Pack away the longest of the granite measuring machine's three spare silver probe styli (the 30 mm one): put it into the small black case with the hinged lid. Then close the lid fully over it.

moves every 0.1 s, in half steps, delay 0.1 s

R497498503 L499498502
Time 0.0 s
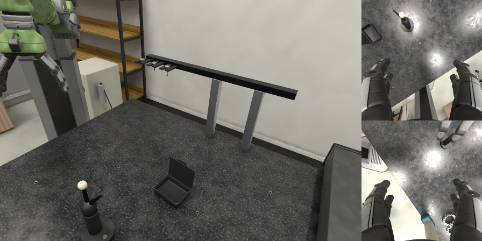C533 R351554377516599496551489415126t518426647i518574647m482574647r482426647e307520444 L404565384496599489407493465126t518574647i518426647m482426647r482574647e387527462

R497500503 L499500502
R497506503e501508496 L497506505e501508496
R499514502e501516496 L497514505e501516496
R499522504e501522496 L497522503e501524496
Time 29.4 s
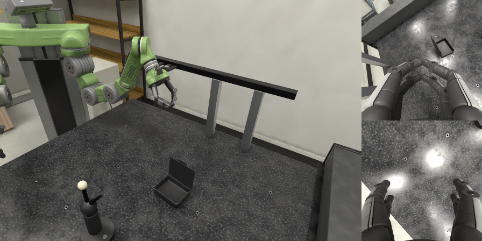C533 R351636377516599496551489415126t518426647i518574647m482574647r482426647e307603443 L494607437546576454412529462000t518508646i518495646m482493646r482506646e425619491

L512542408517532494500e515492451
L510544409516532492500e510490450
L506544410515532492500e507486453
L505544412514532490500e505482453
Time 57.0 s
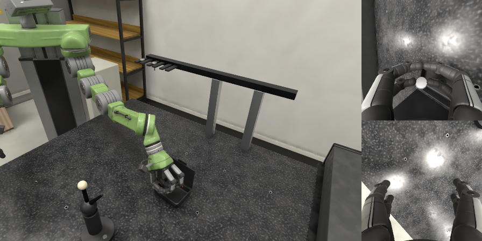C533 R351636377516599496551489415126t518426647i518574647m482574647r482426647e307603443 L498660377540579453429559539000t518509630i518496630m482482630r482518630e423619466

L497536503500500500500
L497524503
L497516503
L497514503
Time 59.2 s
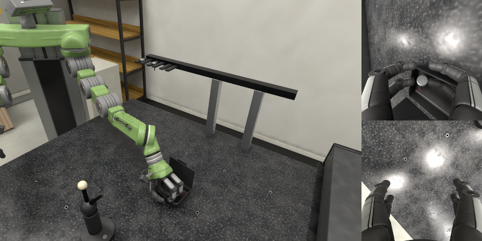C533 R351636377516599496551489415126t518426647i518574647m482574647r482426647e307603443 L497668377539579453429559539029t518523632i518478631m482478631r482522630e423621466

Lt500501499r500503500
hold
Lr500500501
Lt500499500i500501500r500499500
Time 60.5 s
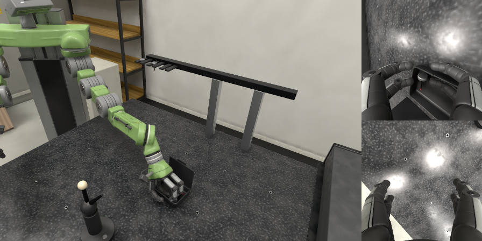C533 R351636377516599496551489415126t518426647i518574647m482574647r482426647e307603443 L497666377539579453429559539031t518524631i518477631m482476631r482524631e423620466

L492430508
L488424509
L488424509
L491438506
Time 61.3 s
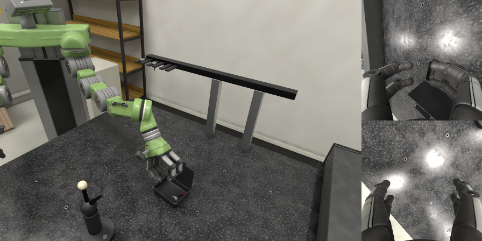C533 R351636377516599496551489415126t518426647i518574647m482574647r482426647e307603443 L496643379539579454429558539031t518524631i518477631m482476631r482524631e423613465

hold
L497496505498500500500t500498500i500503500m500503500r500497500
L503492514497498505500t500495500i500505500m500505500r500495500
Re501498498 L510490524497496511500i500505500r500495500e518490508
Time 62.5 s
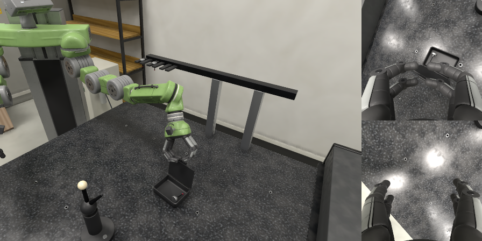C533 R351636377516599496551489415126t518426647i518574647m482574647r482426647e307602443 L510638399517582445406531517009t518515629i518490629m482489628r482511628e438601480

L526502537490488517500
L517510527492492510500
L509526518495496505500
L503544512499498502500i500499500
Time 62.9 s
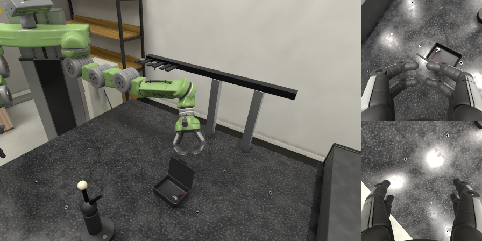C533 R351636377516599496551489415126t518426647i518574647m482574647r482426647e307602443 L515640406512579440403521508013t518515630i518486631m482486630r482515630e442598484

L500548506
L494546501
L486530493
L477516483
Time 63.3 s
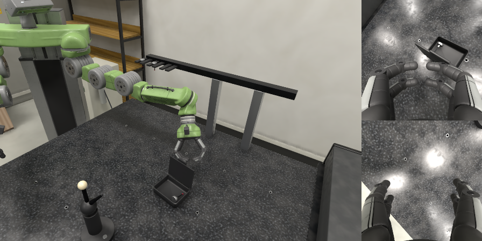C533 R351636377516599496551489415126t518426647i518574647m482574647r482426647e307602443 L516651406512579440402520507014t518515631i518485631m482485630r482515630e442605484

L467504469498500500500
L459496459496500499500
L456498457490502500500
L456508457484504502500
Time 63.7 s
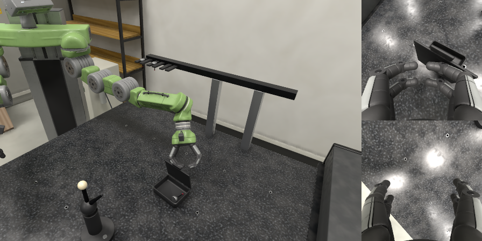C533 R351636377516599496551489415126t518426647i518574647m482574647r482426647e307602443 L509652398512578438402521507014t518515631i518485631m482485630r482515630e438612481

L456510455478504501500
L453514452476504502500
L453516452480504501500
L456518457482504500500
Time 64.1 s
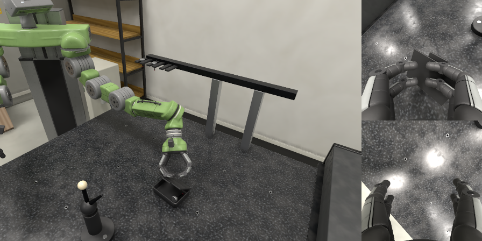C533 R351636377516599496551489415126t518426647i518574647m482574647r482426647e307602443 L500655387509568427402520507014t518515631i518485631m482485630r482515630e432624480

L465524468484504500500
L476528479488502501500
L487526491492502500500
L493522498
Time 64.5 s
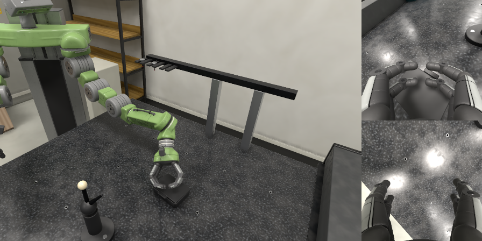C533 R351636377516599496551489415126t518426647i518574647m482574647r482426647e307602443 L493661380507560420402520507014t518515631i518485631m482485630r482515630e429631479

L496522501
L496532501r500501501
L498538500
L499542502r500502502e498518500
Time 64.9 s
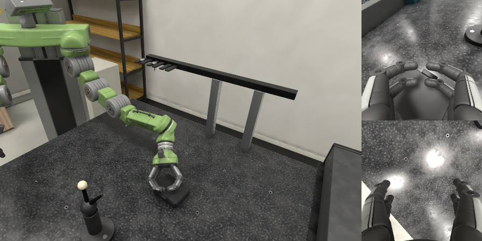C533 R351636378516599496551488415126t518426647i518574647m482574647r482426647e307602443 L493662380507559419402520507014t518515631i518485631m482485630r482513629e430630479

L499540502r500503503
hold
Lr500504504
Lr500505505
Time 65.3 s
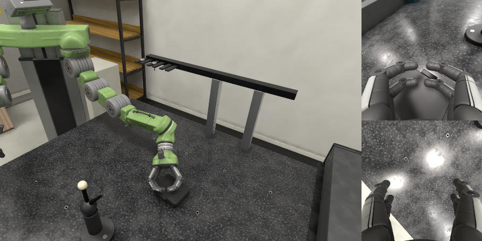C533 R351636378516599496551488415126t518426647i518574647m482574647r482426647e307603443 L493662380507559420402520506014t518515631i518485631m482485630r482512628e430630479

L499534502t500503500i500497500m500497500r500508505
L500512502t500509500i500492500m500491500r500515504
L500480502t500513500i500486500m500486500r500524503
L500440502t500516503i500483504m500483504r500532505
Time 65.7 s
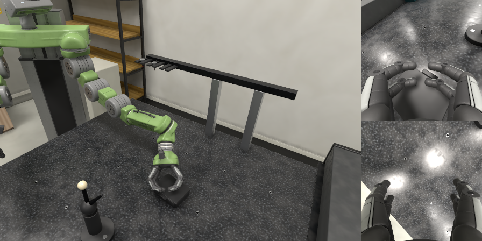C533 R352636377516599496551489415126t518426647i518574647m482574647r482426647e307603443 L494661380506560420402519507028t518523631i518479631m482479630r482522632e430630479

L501402506t500515509i500481511m500482511r500531510
L502398510499500496500t500518515i500484514m500484514r500514512
L504416509t500516512i500482511m500482511r500510510
R499500502 L504444507t500517507i500482507m500481507r500508506
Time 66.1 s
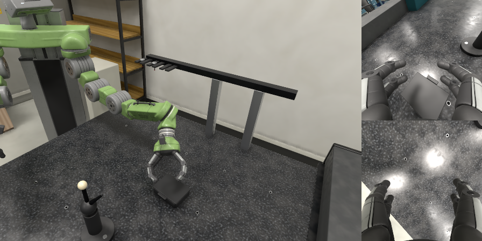C533 R351636378516599496551489415126t518426647i518574647m482574647r482426647e307603443 L495642381507560420402521507072t518544645i518457644m482457644r482550644e432622479

L503464505t500516502i500481503m500480503r500513503
L499482504t500520500i500481501m500481501r500516501
Lt500520500i500481500m500482500r500517500
Lt500515500
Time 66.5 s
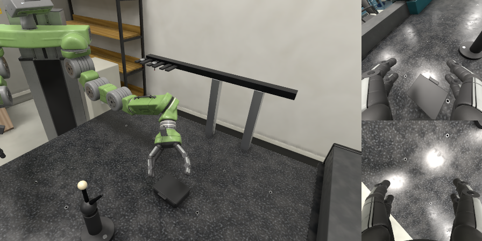C533 R351636377516599496551489415126t518426647i518574647m482574647r482426647e307602443 L495637382507560420402521507118t518567647i518433647m482433647r482568647e432619479

Lt500507500m500493500
Lm500498500
hold
L498498500
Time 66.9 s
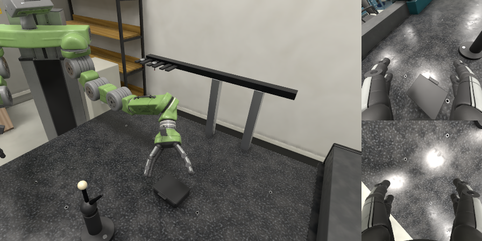C533 R351636377516599496551489415126t518426647i518574647m482574647r482426647e307603443 L495637382507560420402521507126t518574647i518426647m482426647r482574646e432619479

hold
L498498500
hold
hold
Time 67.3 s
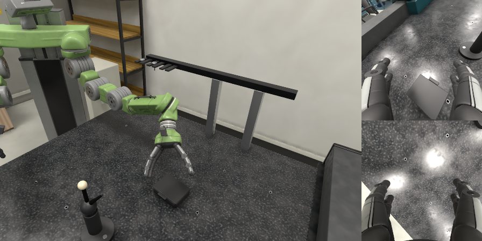C533 R351636377516599496551489415126t518426647i518574647m482574647r482426647e307603443 L496637381507560420402521507126t518574647i518426647m482426647r482574646e432619478

hold
hold
hold
hold
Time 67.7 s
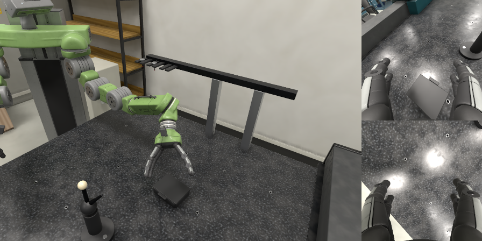C533 R351636377516599496551489415126t518426647i518574647m482574647r482426647e307603443 L496637381507560420402521507126t518574647i518426647m482426647r482574647e432619478

hold
hold
hold
hold
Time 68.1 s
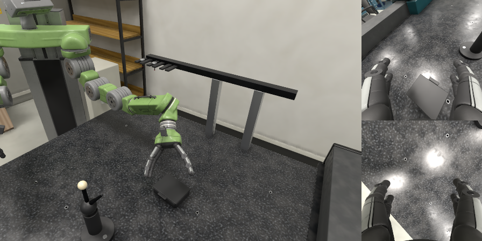C533 R351636377516599496551489415126t518426647i518574647m482574647r482426647e307603443 L496638381507560420402521507126t518574647i518426647m482426647r482574646e432619478

done
